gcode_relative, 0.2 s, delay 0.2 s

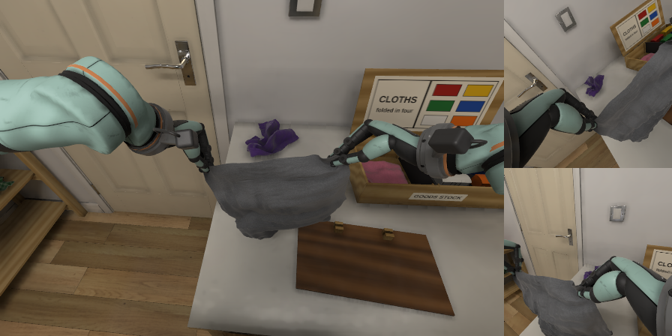R 434 -100 299, -2 72 -69, 99 9 6, 0, tips 13 36 105, 18 41 105, 4 36 105. L 432 114 269, -5 -26 -97, -100 6 3, 0, tips 12 -37 104, 19 -42 106, 2 -38 105. Base. Head 5 38. Camera 158 7 564, 68 7 -73, 9 -100 -1

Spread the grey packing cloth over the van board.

T1 G91 G1 X-2.4 Y-0.3 Z-4.8 A1.2 B1.6 C-1.7 S0.2
T2 G91 G1 X-0.4 Y1.8 Z6.8 A2.1 B-0.7 C1.5 S0.0
